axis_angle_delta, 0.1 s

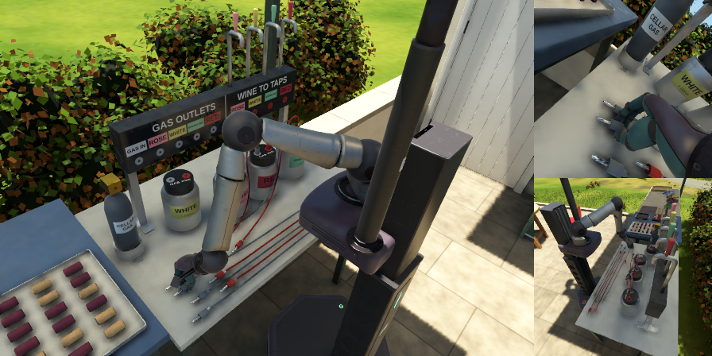R 334 435 22, 0 4 -100, 100 1 0, 10, tips 14 34 124, 25 60 126, 6 58 125, -10 40 60, -21 40 54. Base. Camera -287 766 993, 53 -57 -62, -70 -71 5

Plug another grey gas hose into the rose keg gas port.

position: 0.7 -0.9 5.2; rotation: -0.99 -0.07 0.11 4.7; gripper: 0.0; thumb: 0.4 2.8 -1.2; index: -0.4 -1.6 -0.6; middle: -0.1 -1.2 -0.6; ring: 0.0 0.1 -0.3; little: 0.0 0.1 -0.2
base: 0.0 0.0 0.0
